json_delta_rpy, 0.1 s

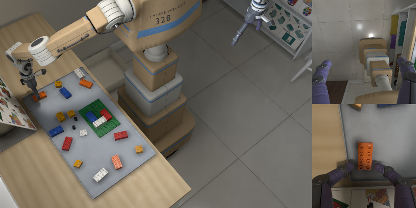R -195 -617 50, 0 1 -100, 100 -9 0, 40, tips 0 -29 146, 0 28 147. L 384 143 496, 0 0 -100, 0 -100 0, 126, tips 0 75 146, 0 -74 147. Base. Camera 878 -799 1458, -39 38 -84, 62 78 6

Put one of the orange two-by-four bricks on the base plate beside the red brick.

{"right": {"position": {"x": -0.2, "y": -0.4, "z": -2.0}}}
